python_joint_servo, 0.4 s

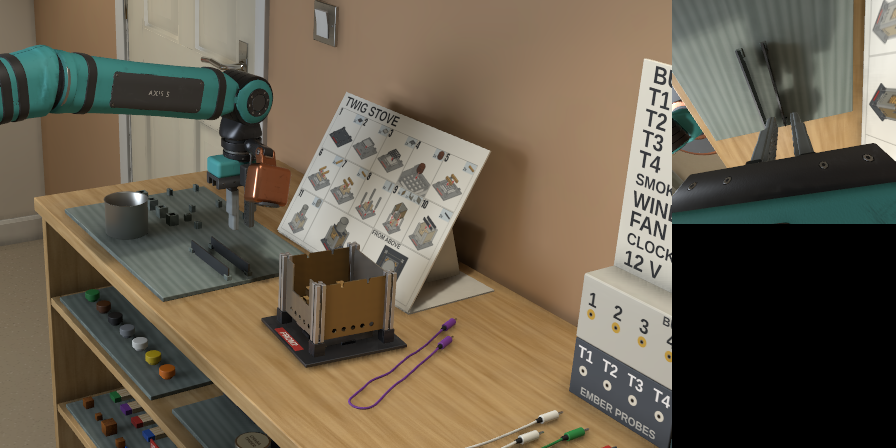R joints 8 0 102 0 77 102, 651 -87 96, 0 -1 -100, 94 -34 1, 19. Base. Camera -669 -1296 795, 74 56 -36, 62 -79 4
arm.servo_j([0.143, 0.005, 1.779, -0.008, 1.351, 1.779])
arm.gripper.move(0.019)
base.move(0.000, 0.000, 0.000)

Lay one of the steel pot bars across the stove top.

arm.servo_j([0.093, 0.013, 1.823, -0.001, 1.303, 1.816])
